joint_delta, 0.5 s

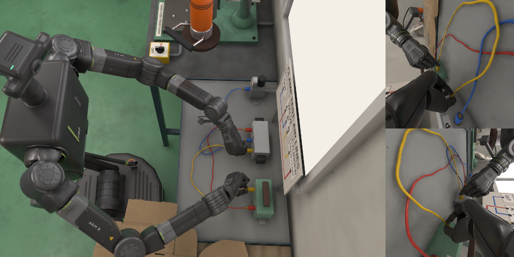R joints 51 35 -55 73 74 -40 -84, 639 -181 46, 69 -9 -72, 4 100 -8, 0, tips 16 37 123, 17 55 126, 6 44 64, -10 42 56, -22 42 51. L joints 56 9 -58 57 65 -41 -84, 651 -22 46, 70 -2 -72, 12 99 9, 0, tips 17 -38 124, 16 -56 126, 6 -45 64, -10 -43 56, -22 -41 51. Torso joints 360. Base. Camera 444 -536 1326, 0 44 -90, 100 -4 -1

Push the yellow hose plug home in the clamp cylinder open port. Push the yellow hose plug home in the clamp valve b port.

R483597513695435455649523t499483501i497518499m500499510r501497509l501497508 L486595491734415423678523t498517500i499484500m500501509r500503509l501503508 B500500500
